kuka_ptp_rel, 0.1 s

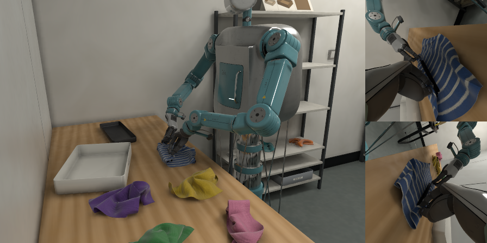R joints 10 51 -47 110 48 -26 -56, 383 -178 35, 53 0 -85, 9 99 6, 0, tips 17 44 122, 24 55 125, 4 52 124. L joints 36 26 -74 100 25 -42 -30, 403 -7 38, 53 0 -85, 6 100 4, 0, tips 14 -43 122, 21 -56 125, 4 -54 124. Torso joints 376. Base. Camera 800 1097 532, -36 -89 -29, -92 38 -2

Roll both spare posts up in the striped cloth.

R: PTP_REL {A1 -0.13, A2 0.04, A3 0.00, A4 0.00, A5 -0.05, A6 0.12, A7 -0.02}
R: SET_thumb({thumb_x -1.3, thumb_y -6.6, thumb_z 3.8})
R: SET_index({index_x 0.2, index_y 4.4, index_z 2.0})
R: SET_middle({middle_x 0.4, middle_y 2.3, middle_z 1.2})
L: PTP_REL {A1 -0.09, A2 0.03, A3 -0.01, A4 0.01, A5 -0.09, A6 0.06, A7 0.01}
L: SET_thumb({thumb_x -0.2, thumb_y 1.9, thumb_z 1.1})
L: SET_index({index_x -0.2, index_y -0.9, index_z 0.5})
L: SET_middle({middle_x -0.2, middle_y -1.7, middle_z 0.1})
